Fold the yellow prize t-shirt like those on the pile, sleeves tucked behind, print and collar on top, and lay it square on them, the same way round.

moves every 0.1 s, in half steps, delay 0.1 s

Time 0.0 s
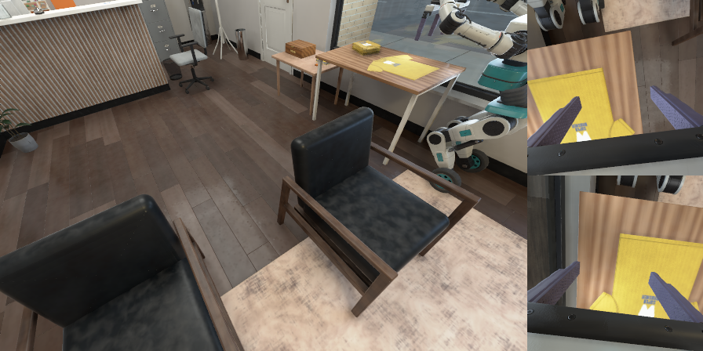C546 R830628716500600500414500448128e898587699 L752617656500600500414500448128e741582590

hold
L490502488499492497500e496494482
L475508466498478495500e488490458
L463510454499470493500e486488441
L462510453498470492500e489488440
L463510454498470492500e492488442
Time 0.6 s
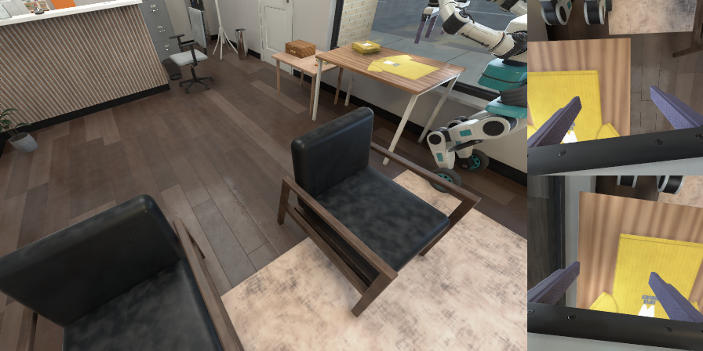C546 R830628716500600500414500448128e898587699 L745619648505600499426503433128e738580579

L464510452498468492500e493494444
L463510451498468492500e491506448
L462510453498470492500
L461510454498470492500
L462510453498470492500
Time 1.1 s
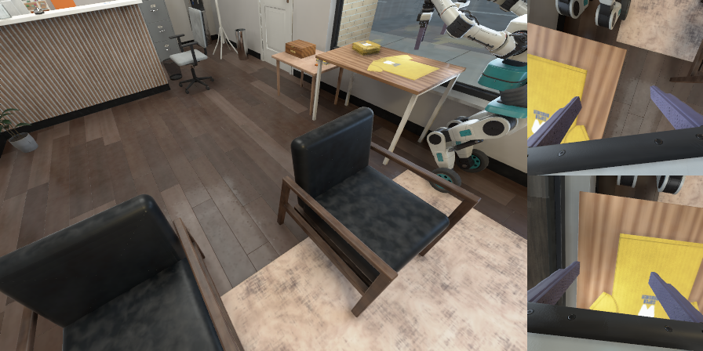C546 R830628716500600500414500448128e898587699 L735622635513599500450507414128e736582565

L462512453498470492500
L463512454497468494500
L463510454497468494500
L463510455499470493500
L461510454499470493500
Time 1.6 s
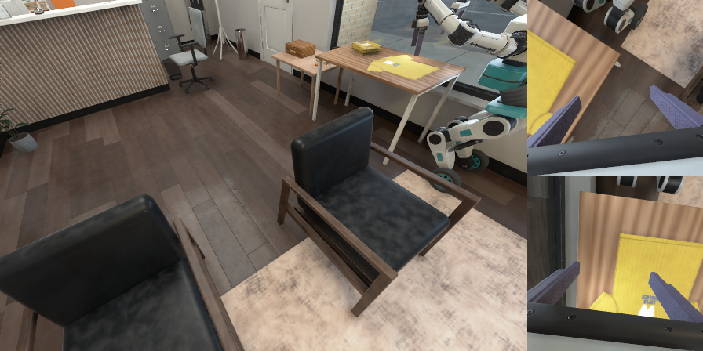C546 R830628716500600500414500448128e898587699 L726624623519598503475508403128e735586556

L462510453498470492500
L463510454498470492500
L463510455497468494500
L463510455497470494500
L461510454498470492500e504508475
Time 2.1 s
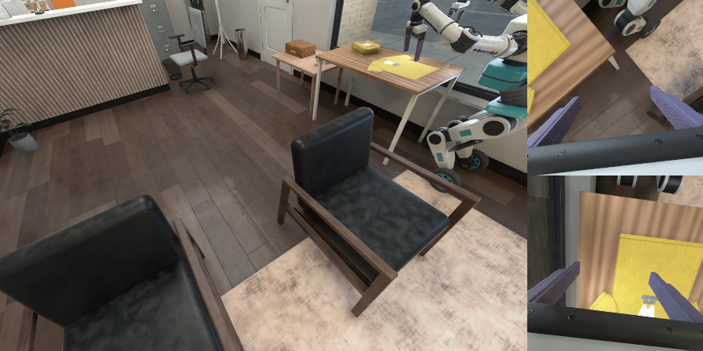C546 R830628716500600500414500448128e898587699 L715627610525597508505507400128e735592547

L461512454498470492500e507500474
L461510454498470492500e508500477
L463510455497468494500e506502480
L463510455497468494500e504502484
L461510454499470493500e503500486
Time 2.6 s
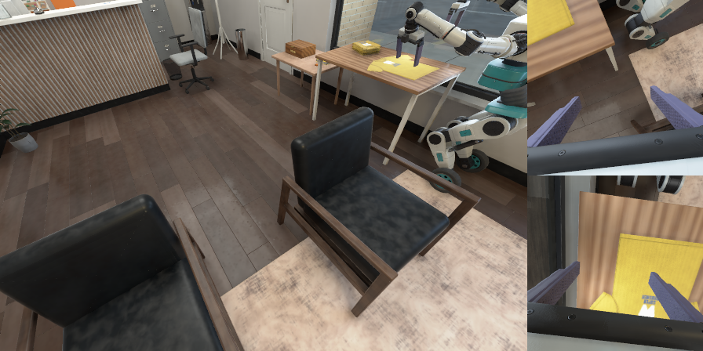C546 R830628716500600500414500448128e898587699 L705630598529595514535503406128e736593541

L461512454498470492500e503500490
L472508467498478495500e504500493
L487504486498490499500
hold
hold
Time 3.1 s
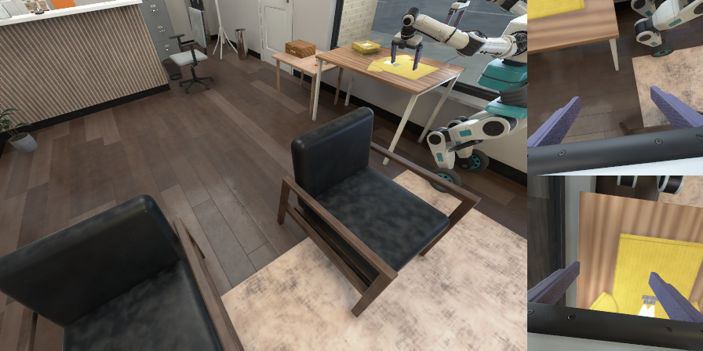C546 R830628716500600500414500448128e898587699 L698632589531593519552500415128e737593538

L497498496498502504500
L481486481493500512500e505486496
L463474462486500522500e506474497
L454466455483500527500e508472498
L451466451482500529500e506480497
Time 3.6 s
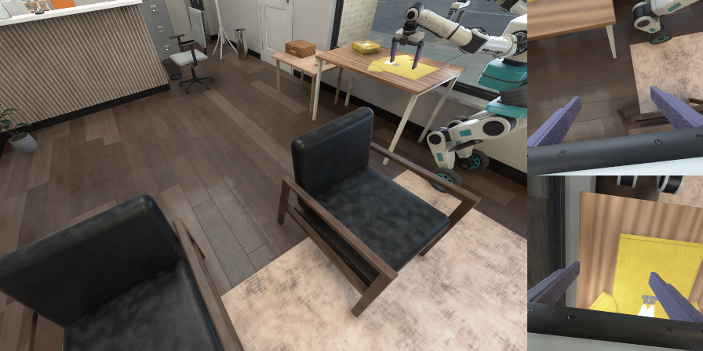C546 R830628716500600500414500448128e898587699 L692628584520597512552500414128e738590538

L451466451482500529500e507482495
L453466452482500529500
L452466454481500531500
L452466454481500531500
L452464454482500529500e499504497
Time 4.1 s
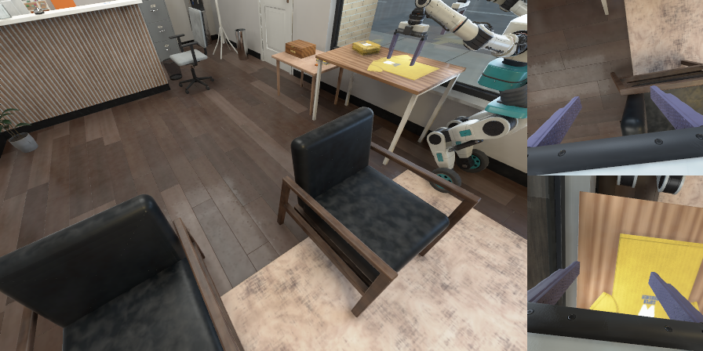C546 R830628716500600500414500448128e898587699 L678618569489599494552501414128e740585536

L453462452481500528500e498510499
L453464452481500528500e497512496
L452464454482500529500e499514493
L453462452482500529500e499516493
L453462452482500529500e496518495
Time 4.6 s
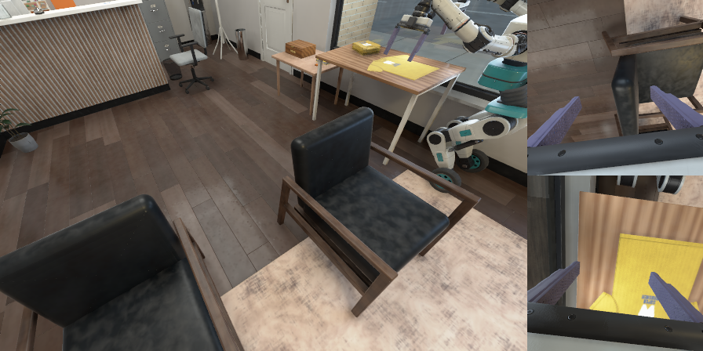C546 R830628716500600500414500448128e898587699 L665607556464591478551500414128e739589535

L452460454482500529500
L453460452482500529500
L453460452482500529500
L454460455482498529500
L454458455482498529500
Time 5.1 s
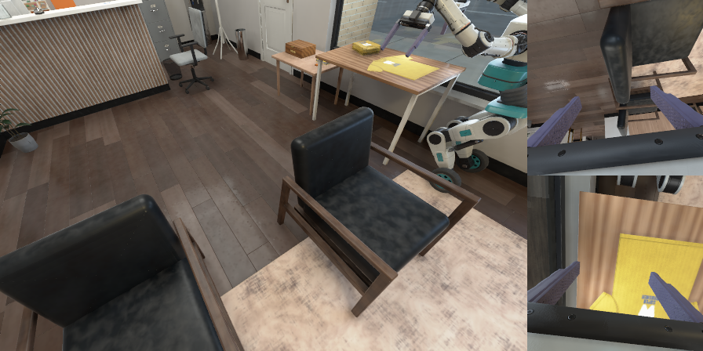C546 R830628716500600500414500448128e898587699 L652596543442573465552500414128e739592532

L459460458483500527500
L476476473488500519500
L491492491
hold
hold
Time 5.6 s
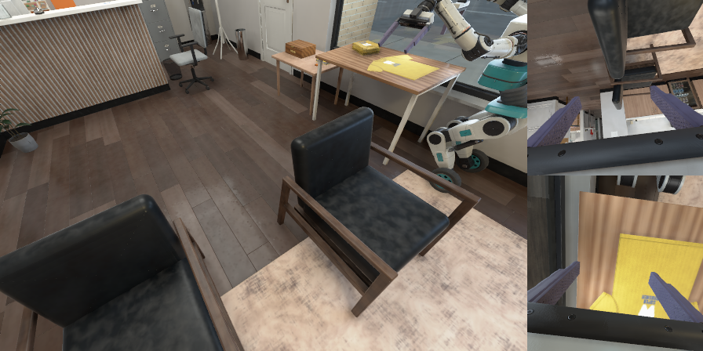C546 R830628716500600500414500448128e898587699 L646591538433561459552500415128e740595531

L524508535499510497500
L549516569499520493500
L557518580500522491500
L557520580500522491500
L559520581498522490500
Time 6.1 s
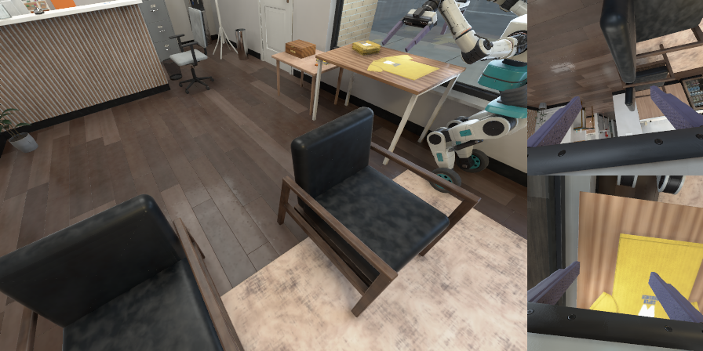C546 R830628716500600500414500448128e898587699 L657594554430564469538497407128e740599529

L559520581498522490500
L559518581498522490500
L559520581498524490500
L559520581500524491500
L562520580501522489500
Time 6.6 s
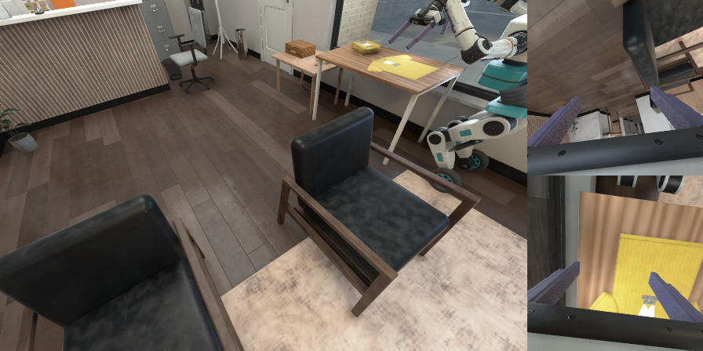C546 R830628716500600500414500448128e898587699 L673599576429569483517493402128e739598530

L561518582499522488500
L561520582498524490500
L561520582498524490500
L560518579498522490500e499468520
L559518581500522491500
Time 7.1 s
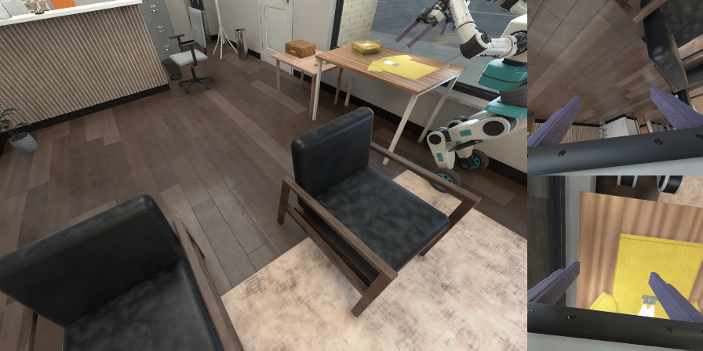C546 R830628716500600500414500448128e898587699 L688604596433574495497491400128e738594534

L560516579500522491500
L562518580498524490500
L562518580498524490500
L560520579500522491500
L560518579500522491500e500468538
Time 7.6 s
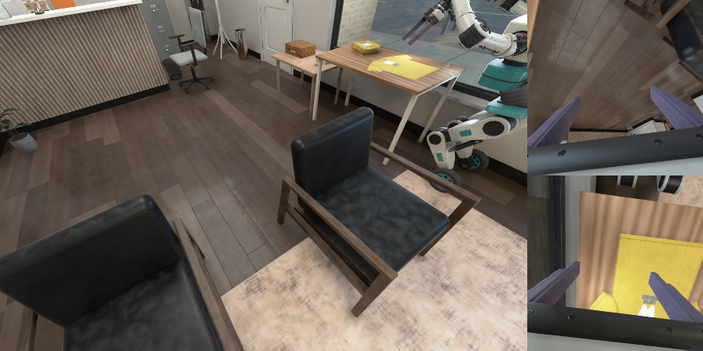C546 R830628716500600500414500448128e898587699 L706609620440579509474491404128e738584545

L560518579500524491500e504466540
L561518577499524493500
L561518577498522492500
L562516580498522490500
L562518580500524491500
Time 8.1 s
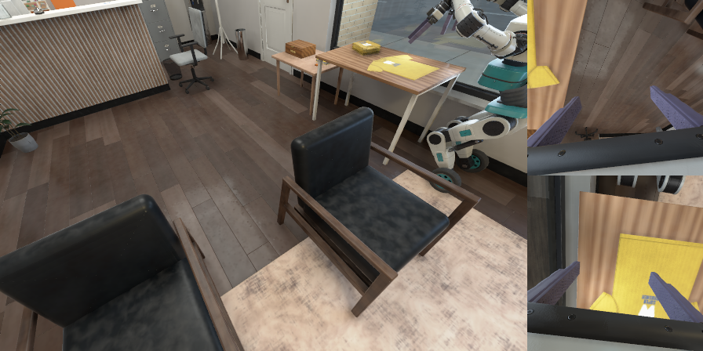C546 R830628716500600500414500448128e898587699 L721614639448583518455491411128e738577555

L561518577500524491500
L561518577500522491500
L561518577499522493500e513482557
L561518577499524493500
L563516578500524491500
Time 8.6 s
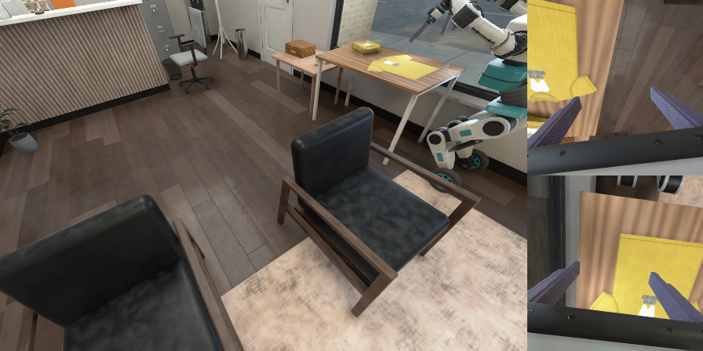C546 R830628716500600500414500448128e898587699 L740619663460588528435494424128e741571575

L563516578500522491500
L562516576499522493500
L562516576499524493500
L557516571500522491500e522502557
L536512544
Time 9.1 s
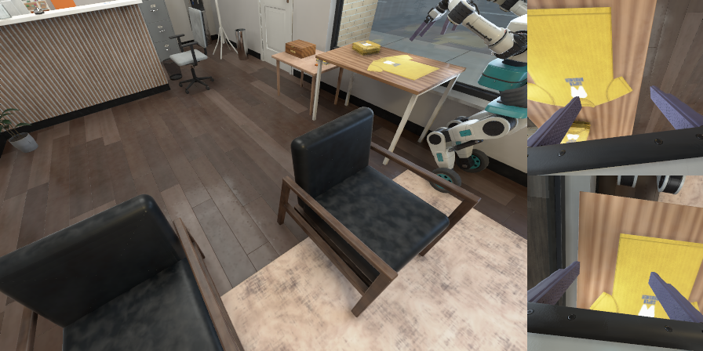C546 R830628716500600500414500448128e898587699 L757624684474591533420499440128e747571592

L511504513501504498500
L500500500
hold
L500500500
B500500502
B500500506
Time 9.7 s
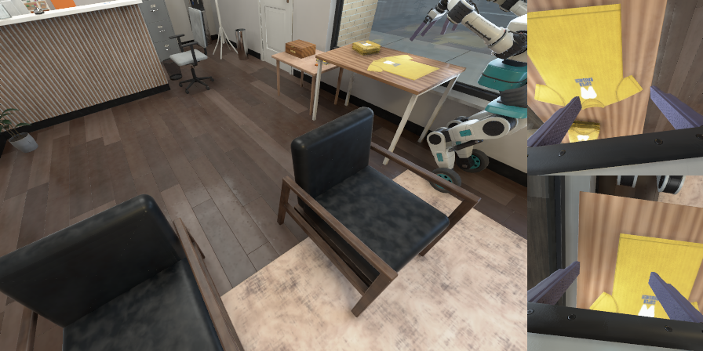C546 R830628716500600500414500448128e898587699 L758624686475591534419500441128e747572593

B500500511
B500500516
B500500520
R498500499 L498500499 B500500524
B500500528
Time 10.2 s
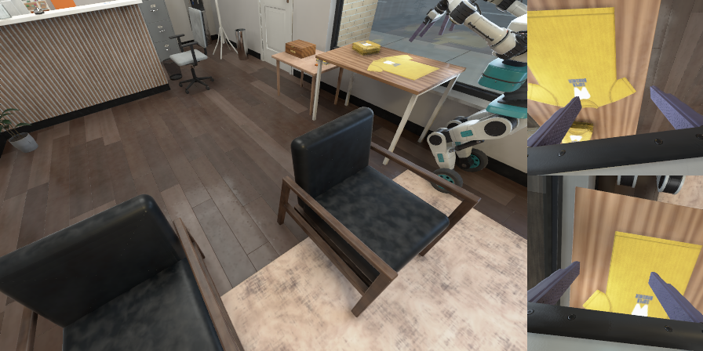C546 R824628714500600500417500444128e893587700 L754624680474591533422500437128e747572588

B500500533
B500500537
B500500541
B500500545
B500500549
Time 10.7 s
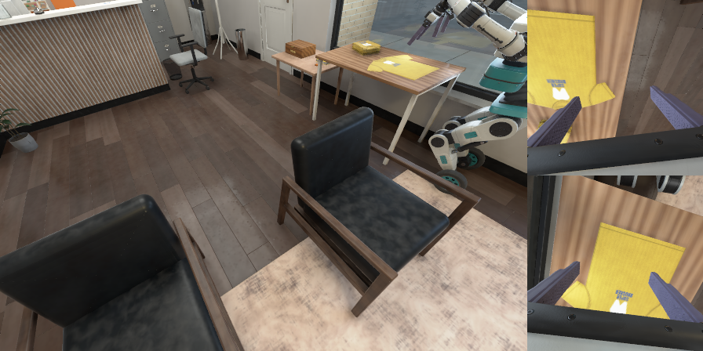C546 R807628707500600500425500434128e877587703 L742624665470591529431500428128e747572572

L499500497 B500500552
R498500499 B500500555
B500500559
B500500562
B500500565
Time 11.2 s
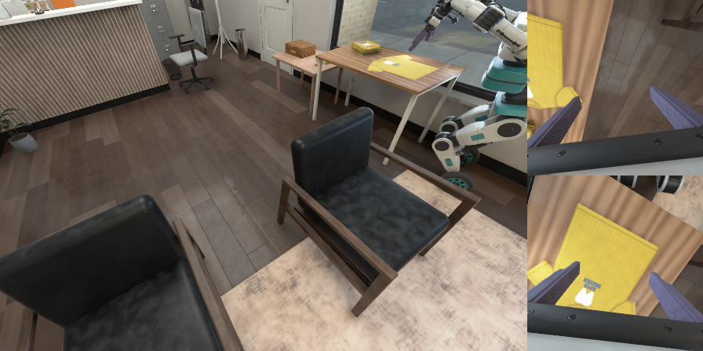C546 R780628690500600500442500419128e846587701 L727624634464591521449500414128e754572542

B500500568
B500500571
B500500574
B500500576
B500500577
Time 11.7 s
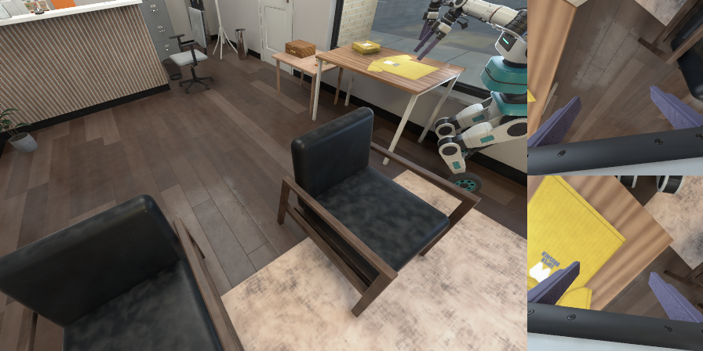C546 R755628663500600500466500406128e815587691 L718624594459591511474500403128e770572512

B500500579
B500500581
L501500498 B500500583
B500500584
B500500584
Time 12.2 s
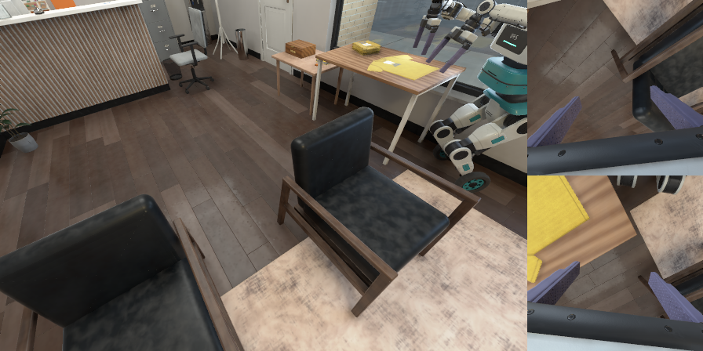C546 R736628624500600500496500400128e784587669 L722624548458591498505500400128e797572486

B500500585
B500500586
B500500586
R501500498 B500500586
B500500586
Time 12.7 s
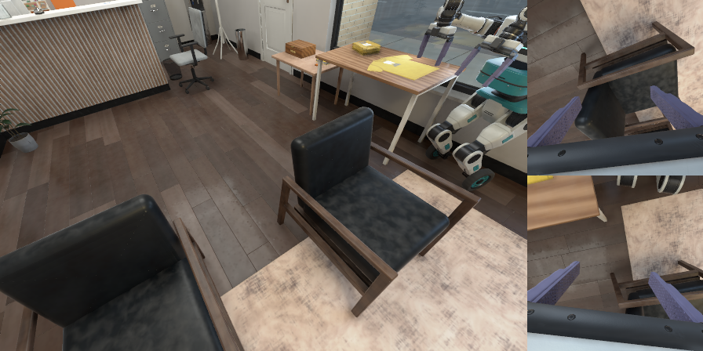C546 R730628580500600500529500404128e761587638 L742624503461591485537500407128e833572468

B500500585
B500500584
B500500583
B500500582
B500500581
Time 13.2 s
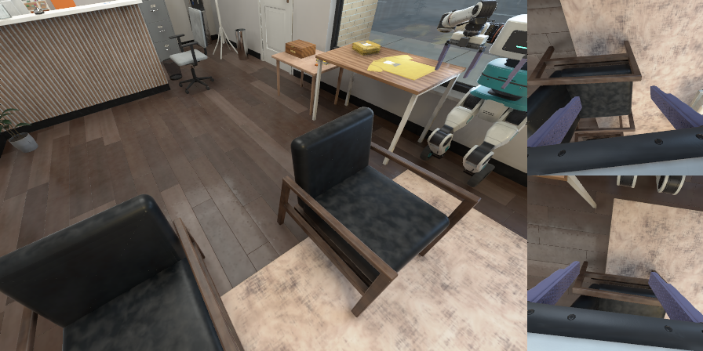C546 R738628536500600500558500419128e749587601 L774624467468591473565500424128e871572463

B500500579
B500500577
B500500575
B500500573
B500500571
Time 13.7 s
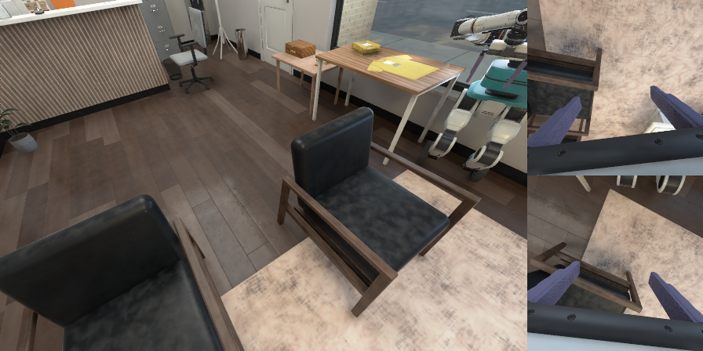C546 R756628503500600500578500437128e748587573 L809624446476591465583500444128e900572467

B500500568
B500500565
R497500501 B500500562
L498500499 B500500559
B500500555
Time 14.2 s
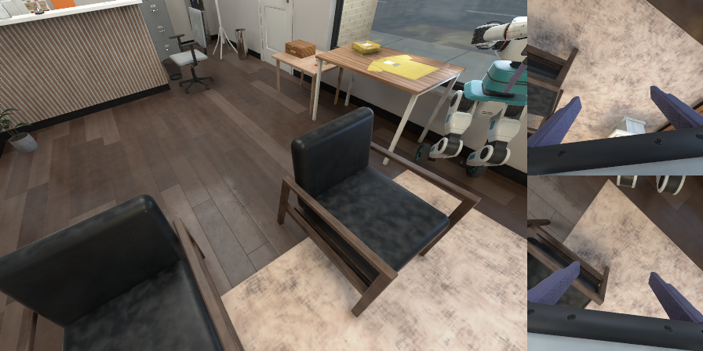C546 R783628475500600500592500461128e757587538 L849624436487591460595500470128e933572482

B500500552
L499500502 B500500548
B500500544
B500500540
B500500536
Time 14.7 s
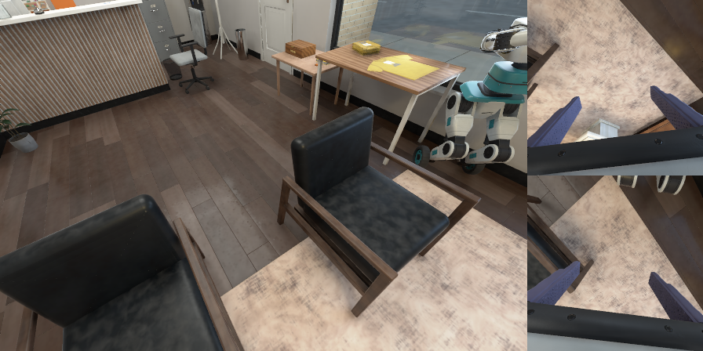C546 R804628461500600500598500479128e767587519 L877624435495591458599500488128e950572496

B500500532
B500500528
L498500499 B500500524
R499498502 B500500520
B500500515
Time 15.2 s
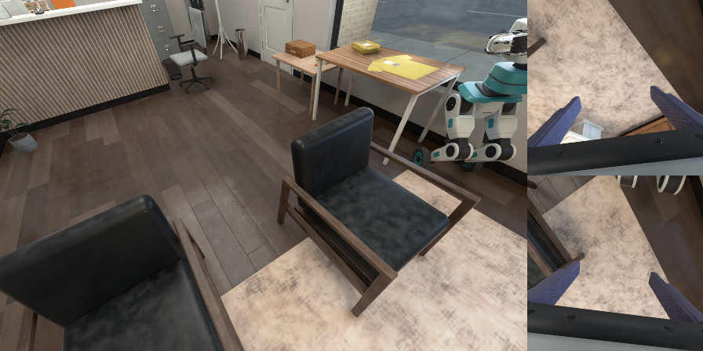C546 R817628456500600500599500489128e773587510 L892624437499591458600500498128e957572503

R497500501 L497500501 B500500510
B500500506
B501500502
B505500500
B512500499
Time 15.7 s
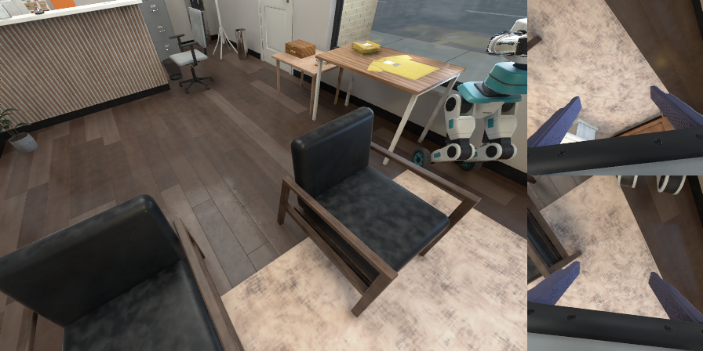C546 R821628454500600500600500493128e775587506 L897624437500591458600500502128e959572506

B521500500
B528500500
B535500500
B541500500
B547500500
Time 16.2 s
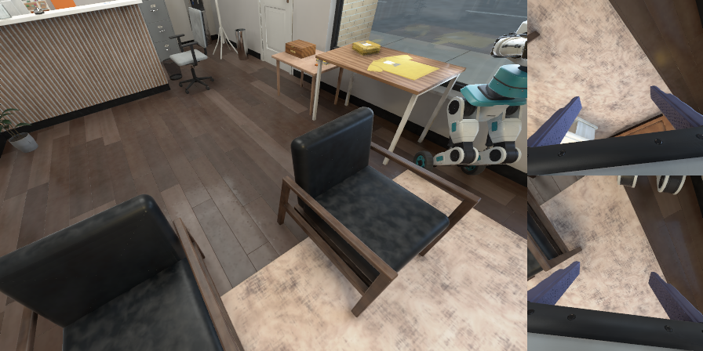C546 R820628440500600500600500493128e774587490 L896624423500591458600500502128e958572489

L501502498 B552500500
B557500500
B561500500
B564500500
B567500500
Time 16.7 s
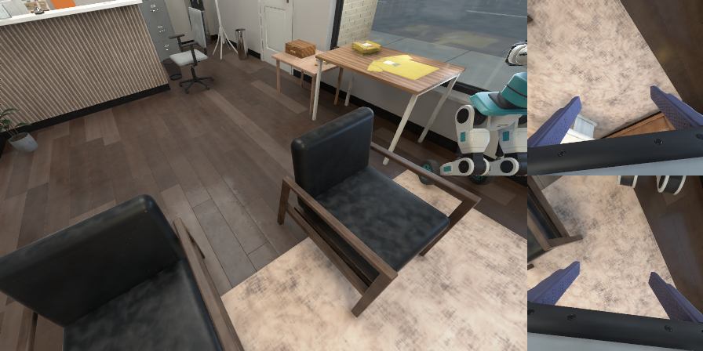C546 R818628412500600500600500493128e772587465 L894624396500591458600500502128e956572464

B569500500
B570500500
B571500501
B571500501
B569500500
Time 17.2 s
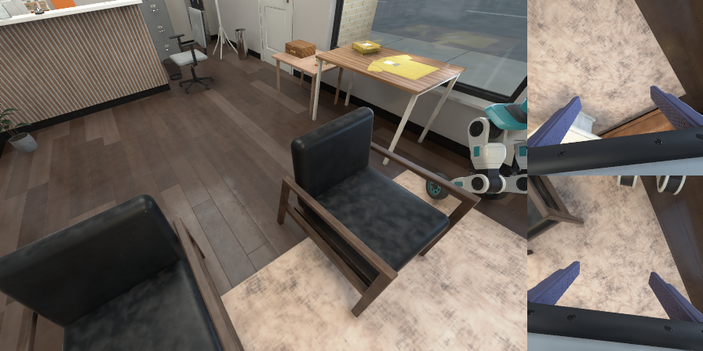C546 R815628370500600500600500493128e769587419 L891624354501591458600500502128e953572419

B567500499
B565500500
B561500500
B557500500
B552500500
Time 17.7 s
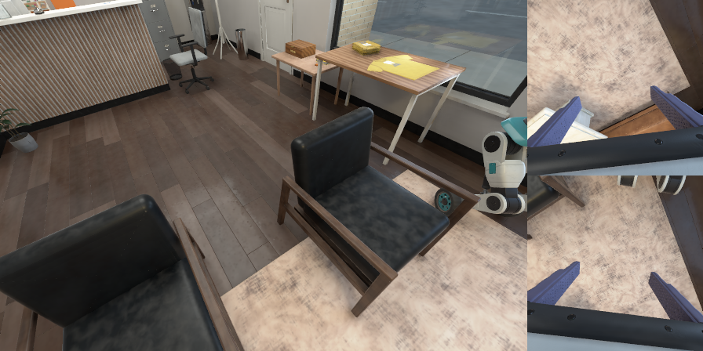C546 R813628334500600500600500493128e766587385 L888624318501591458600500502128e951572384

B547500500
B541500500
B534500500
B527500500
B521500500
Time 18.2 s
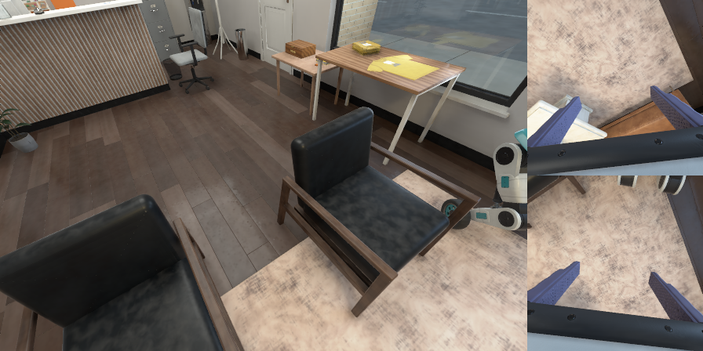C546 R811628311500600500600500493128e765587363 L887624295501591458600500502128e949572363

B514500500
hold
B504500497
B509500490
B518500481
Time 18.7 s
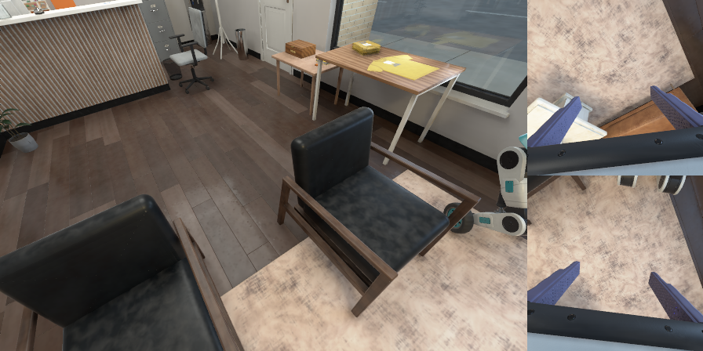C546 R810628307500600500600500492128e764587359 L886624290500591458600500501128e948572356

B527500473
B535499465
R498500499 L498500499 B541498457
L496500498 B547498450
B553497444
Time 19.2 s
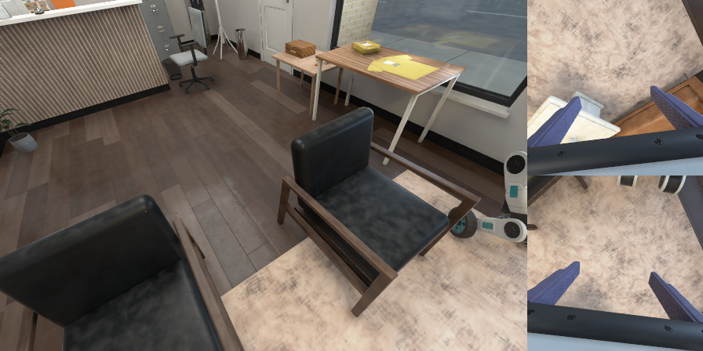C546 R794628297500600500598500481128e754587355 L867624272496591458599500490128e937572333

R498502499 L498502499 B558497439
B562496435
B565496432
B567496429
B569495427
